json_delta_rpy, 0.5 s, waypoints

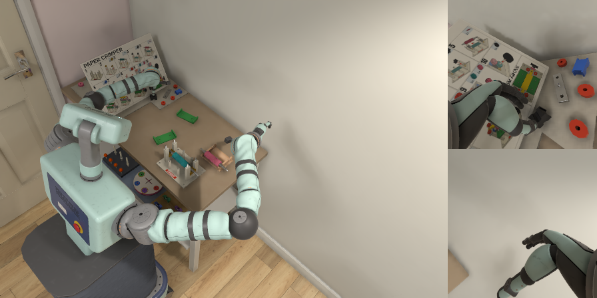R 647 -238 313, 47 7 -88, 87 13 48, 81, tips 13 -10 103, 18 89 104, 3 90 105. L 663 451 64, 0 0 -100, -49 -87 0, 32, tips 12 -16 104, 20 -61 105, 5 -61 106. Base. Camera -184 -692 1363, 50 38 -78, 68 -72 9

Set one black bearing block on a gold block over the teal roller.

{"right": {"position": {"x": 0.1, "y": -0.1, "z": 0.2}, "index": {"index_x": 0.0, "index_y": -0.1, "index_z": 0.0}}, "left": {"position": {"x": -0.2, "y": -2.2, "z": -34.4}, "rotation": {"roll": -0.3, "pitch": -0.3, "yaw": -0.5}, "grip": 0.34, "thumb": {"thumb_x": 0.7, "thumb_y": -2.6, "thumb_z": -0.4}, "index": {"index_x": -0.5, "index_y": 1.3, "index_z": -0.1}, "middle": {"middle_x": 0.0, "middle_y": 1.6, "middle_z": -0.7}}}
